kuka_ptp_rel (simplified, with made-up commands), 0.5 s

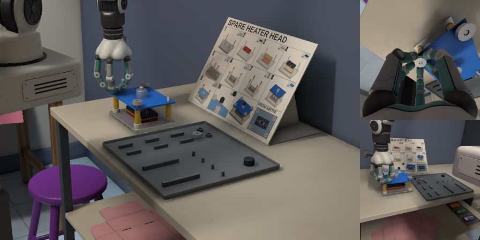R joints -31 44 101 0 36 137, 522 283 96, 0 0 -100, -27 -96 0, 26, tips 0 -21 147, 21 -6 147, 13 17 147, -12 17 147, -19 -6 147. Torso joints 780. Base. Camera -484 -1125 645, 63 69 -36, 74 -67 1

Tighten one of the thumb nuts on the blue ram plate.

PTP_REL {A1 0.15, A2 -0.01, A3 0.11, A4 0.61, A5 -0.04, A6 -57.85}
GRIP(35.8)
SET_thumb({thumb_x 0.0, thumb_y -4.3, thumb_z -1.1})
SET_index({index_x 3.1, index_y -0.7, index_z -0.2})
SET_middle({middle_x 2.5, middle_y 4.2, middle_z -0.5})
SET_ring({ring_x -4.5, ring_y 5.8, ring_z -0.3})
SET_little({little_x -4.3, little_y -1.9, little_z 0.0})
